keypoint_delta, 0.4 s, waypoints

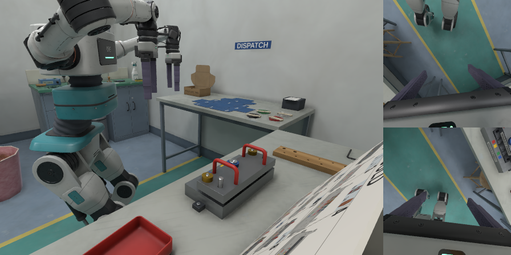R -146 119 745, 0 100 0, 4 0 -100, 128. L -95 143 1078, 0 100 0, -35 0 94, 128. Base. Camera 344, 0 32 95, 100 -1 0

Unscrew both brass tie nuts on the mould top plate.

R499500499500500500500500500 L501500498499500501499500501 B522499464
